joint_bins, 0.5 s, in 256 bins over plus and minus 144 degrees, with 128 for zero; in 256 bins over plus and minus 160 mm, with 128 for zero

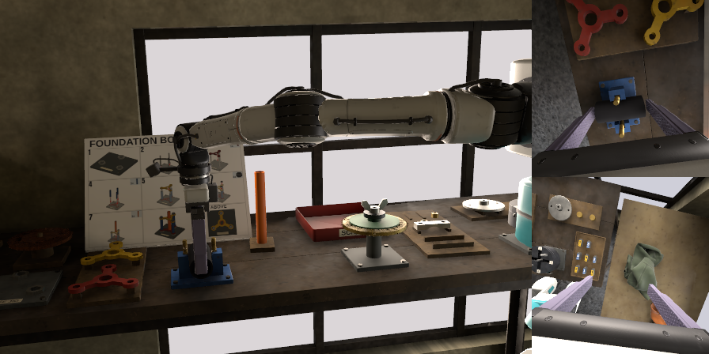R joints 6 122 6 95 123 -98 8, 347 -480 323, 0 0 -100, 0 -100 0, 128. L joints 100 81 -116 54 101 -78 -122, 372 698 50, 0 0 -100, 100 -7 0, 116. Torso joints 337. Base. Camera -718 797 471, 95 -22 -22, -23 -97 -3

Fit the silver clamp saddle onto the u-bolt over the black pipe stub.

128 128 128 128 128 128 128 255 133 130 131 131 123 122 130 231 128 128 128 128
